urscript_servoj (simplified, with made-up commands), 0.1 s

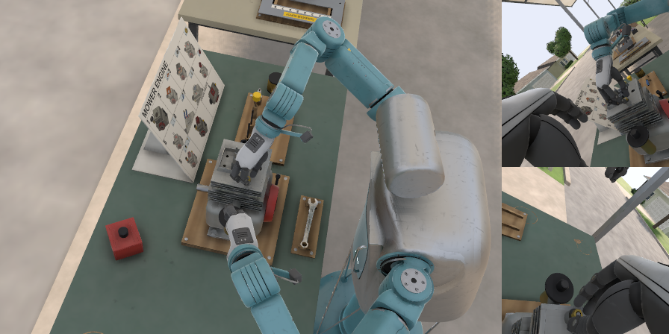R joints 128 33 -91 113 94 -62 32, 480 -26 1022, 0 -1 -100, 62 78 -1, 13, tips 15 33 125, 22 61 126, 4 61 126. L joints 106 65 -53 105 123 -73 -20, 479 211 1128, 13 -32 -94, -35 87 -34, 82, tips 15 2 125, 21 -96 126, 4 -96 125. Torso joints 186. Base. Camera 459 779 2169, 1 -59 -81, -99 -14 9
right: servoj([2.2369, 0.5842, -1.5929, 1.9684, 1.6434, -1.0735, 0.5636])
right: rq_move(219)
right: set_thumb([0.015, 0.033, 0.125])
right: set_index([0.022, 0.061, 0.126])
right: set_middle([0.004, 0.061, 0.126])
left: servoj([1.8476, 1.1324, -0.9299, 1.8318, 2.1477, -1.2731, -0.3446])
left: rq_move(36)
left: set_thumb([0.015, 0.002, 0.125])
left: set_index([0.021, -0.096, 0.126])
left: set_middle([0.004, -0.096, 0.125])
set_torso([0.186])
set_base([0.000, 0.000, 0.0000])

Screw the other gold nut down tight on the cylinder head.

right: servoj([2.1271, 0.5845, -1.5124, 1.8204, 1.9158, -1.0866, -0.0582])
right: rq_move(220)
right: set_thumb([0.015, 0.032, 0.125])
left: servoj([1.8468, 1.1331, -0.9299, 1.8327, 2.1479, -1.2732, -0.3449])
